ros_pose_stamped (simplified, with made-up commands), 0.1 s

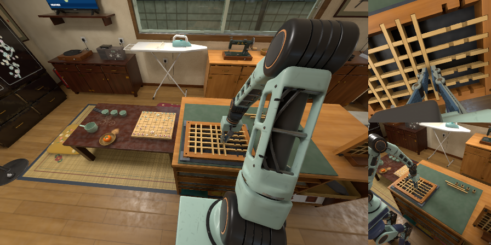R 455 -70 52, 0 0 -100, 1 -100 0, 11. Base. Head 5 48. Camera -1 142 695, 67 6 -74, 9 -100 0
pose: {position: {x: 0.4547, y: -0.0697, z: 0.0525}, orientation: {x: -1.000, y: -0.003, z: 0.001, w: 0.001}}
gripper: {position: 0.0106}
base: {forward: 0.0000, left: 0.0000, turn_left: 0.000}
head: {pan: 0.087, tilt: 0.833}

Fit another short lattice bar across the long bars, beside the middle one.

gripper: {position: 0.0199}
base: {forward: 0.0000, left: -0.0001, turn_left: 0.000}
head: {pan: 0.088, tilt: 0.833}
